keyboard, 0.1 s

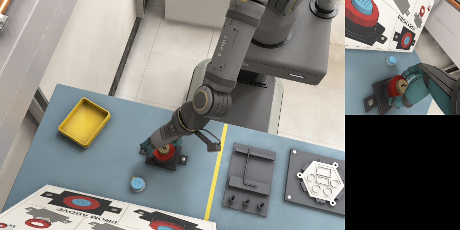R -2 883 311, 0 100 1, -97 1 -25, 50, tips 13 8 104, 18 70 105, 3 70 105. Base. Camera 929, 2 91 42, 100 -2 0

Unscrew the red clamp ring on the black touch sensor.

> f1 q10 x16 thumb 0 6 -2 index 0 -4 -1 middle 1 -3 -1
